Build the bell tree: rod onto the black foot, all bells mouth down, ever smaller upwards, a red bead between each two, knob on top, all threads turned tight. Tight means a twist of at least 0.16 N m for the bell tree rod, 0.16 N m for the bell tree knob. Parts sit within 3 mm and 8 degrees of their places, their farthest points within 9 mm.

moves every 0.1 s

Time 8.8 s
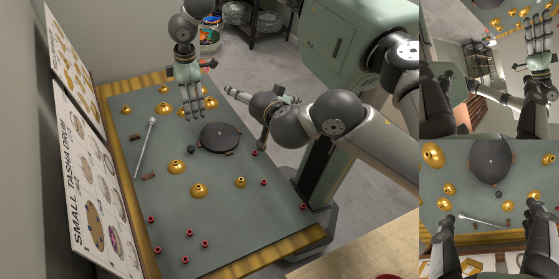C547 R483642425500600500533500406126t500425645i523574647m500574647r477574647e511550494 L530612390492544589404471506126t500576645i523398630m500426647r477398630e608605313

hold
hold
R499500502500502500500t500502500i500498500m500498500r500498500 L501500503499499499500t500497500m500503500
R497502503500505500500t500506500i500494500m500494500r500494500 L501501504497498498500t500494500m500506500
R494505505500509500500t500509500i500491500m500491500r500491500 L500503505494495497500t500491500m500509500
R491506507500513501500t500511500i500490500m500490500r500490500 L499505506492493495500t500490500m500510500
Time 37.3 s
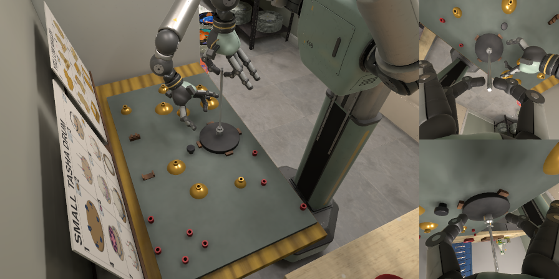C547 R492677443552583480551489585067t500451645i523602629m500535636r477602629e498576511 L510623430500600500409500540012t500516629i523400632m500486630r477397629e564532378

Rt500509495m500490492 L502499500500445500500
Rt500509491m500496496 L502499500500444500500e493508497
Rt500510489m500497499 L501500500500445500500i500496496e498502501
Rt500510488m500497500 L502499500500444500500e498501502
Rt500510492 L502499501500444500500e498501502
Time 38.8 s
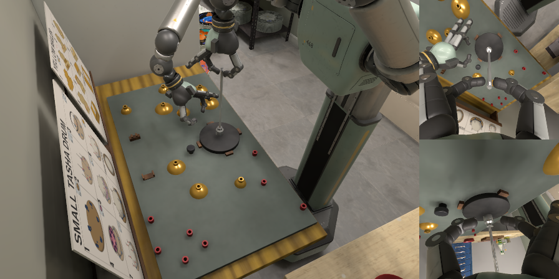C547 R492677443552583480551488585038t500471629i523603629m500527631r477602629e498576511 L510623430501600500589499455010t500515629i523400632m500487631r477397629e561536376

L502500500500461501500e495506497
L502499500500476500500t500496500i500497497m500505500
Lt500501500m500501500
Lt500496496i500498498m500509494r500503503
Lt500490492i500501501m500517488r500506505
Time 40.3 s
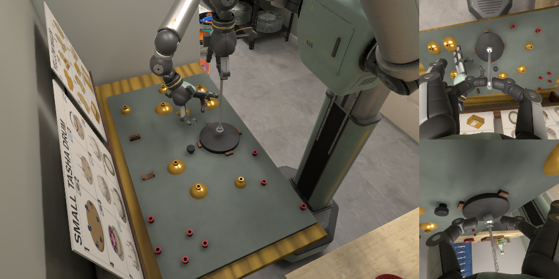C547 R492677443552583480551488585037t500472629i523603629m500527631r477602629e498576511 L510623431501600500507500400002t500511628i523421644m500491630r477413641e566530380

L503499499499556500500i500503501r500503502e509490512
L503499499500555500500
L503499499500555500500
L503499498500555500500e509490513
L503499498500554501500
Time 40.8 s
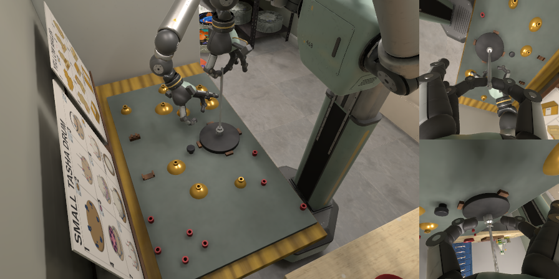C547 R492677443552583480551488585037t500472629i523603629m500527631r477602629e498576511 L510623431501600500417501444002t500511628i523422645m500491630r477415643e571525385

L503499498500555501500
L502499497500554501500e503497507
L502499497499554501500e500500503
L502499497499555501500e499501502
L501499497500555500500e498501500
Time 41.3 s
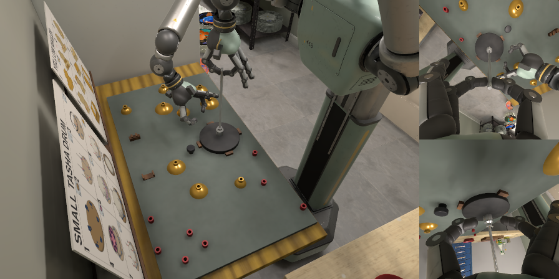C547 R492677443552583480551489585037t500472629i523603629m500527631r477602629e498576511 L511623431501600500410501543002t500511628i523422645m500491630r477415643e574523388

L501499497500553500500e497502498
L501499497500553501500
L500499497500554501500e500500501
L500499498500554500500e496503497
L500499498501555500500e495504496
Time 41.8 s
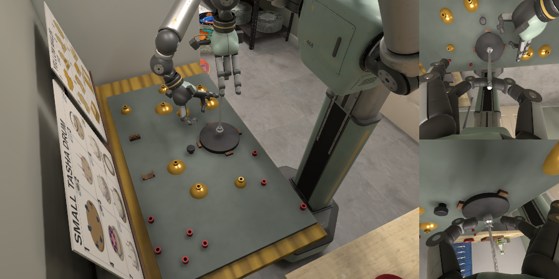C547 R492677443552583480551489585037t500472629i523603629m500527631r477602629e498576511 L511623431501600499488501599002t500511628i523422645m500491630r477415643e574523388

L500499498501556500500e499501500
L500499499500555501500e499501501
L500499499500554501500e497502499
L499499499501554500500
L500499500500554500500e502497508
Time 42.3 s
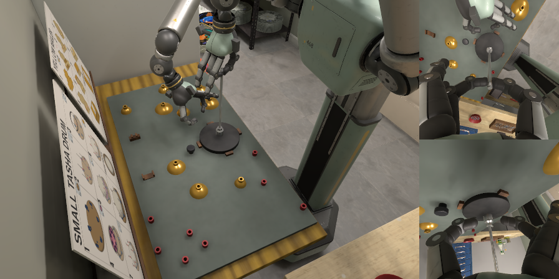C547 R492677443552583480551488585037t500472629i523603629m500527631r477602629e498576511 L510623430501600500579499561002t500511628i523422645m500491630r477415643e575522389

L500499500500548500500
L500499500500538500500t500490494m500517489r500499500
L501499500500522500500t500496498m500506497
L501499500t500501500m500500501r500501500
Lm500499500r500501500
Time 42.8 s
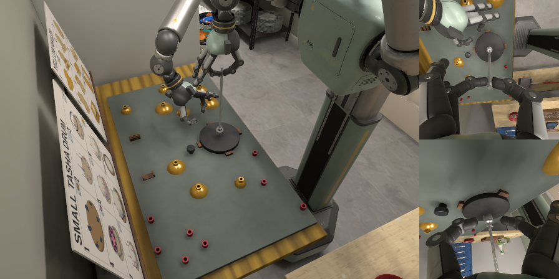C547 R492677443552583480551488585037t500472629i523603629m500527631r477602629e498576511 L510623430500600500598500520004t500513629i523422645m500491631r477417644e577521392

Lt500501500r500497498
Lt500501499m500499499r500495497
Lt500503499i500498499m500497499r500495497
Lt500503499m500496499r500495497
Lt500503500m500497500
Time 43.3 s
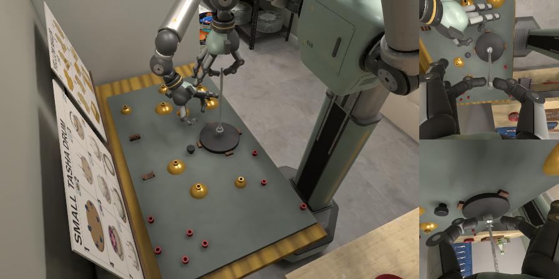C547 R492677443552583480551488585037t500472629i523603629m500527631r477602629e498576511 L510623430501600500598499520011t500516628i523421644m500487630r477416643e577521392

L502499500t500501500i500495498r500493495
Li500486493r500493495
L502499500i500484490r500487491
Lt500499501i500486490
Li500489492r500490493
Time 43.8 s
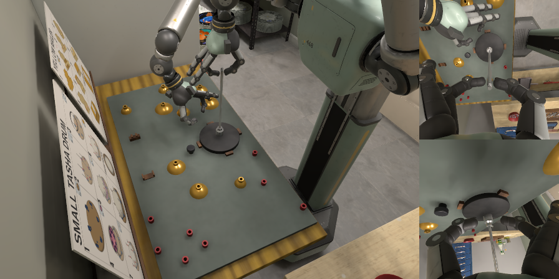C547 R492677443552583480551488585037t500472629i523603629m500527631r477602629e498576511 L510623431501600500598499520012t500516629i523404634m500487630r477406636e577521392

Lr500496497
L502499499500492500500i500496496r500496496
L502499499500477500500r500495496
L502499499501463500500i500499499
L502500499501453500500r500493494
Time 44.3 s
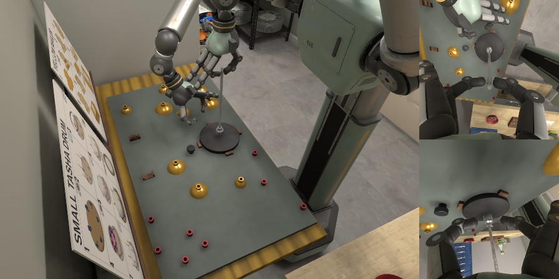C547 R492677443552583480551489585037t500472629i523603629m500527631r477602629e498576511 L510623431501600500582499557011t500516629i523401632m500487630r477401632e575522389

L502500499500448500500i500497498r500496496
L502500500500445500500i500496497
L502499500500445500500i500498498
L502499499500446500500
L502499499500445500500i500499499
